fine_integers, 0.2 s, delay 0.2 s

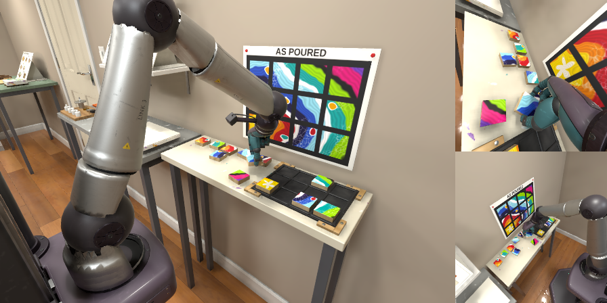R 556 31 55, -1 0 -100, 65 76 0, 29, tips 15 16 124, 15 76 125, 7 44 64, -10 41 57, -21 41 52. Base. Camera -20 -402 437, 64 62 -45, 69 -73 -2
55567,3139,5543,-10791,-29445,1,2875,1532,1604,12440,1476,7585,12536,655,4373,6391,-957,4116,5728,-2147,4057,5209,0,0,0

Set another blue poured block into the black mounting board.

55720,-1158,6450,-17862,-25754,-13,1412,1592,2963,12244,1624,6202,12324,655,4473,6291,-1057,4216,5628,-2118,4075,5181,3,1,0
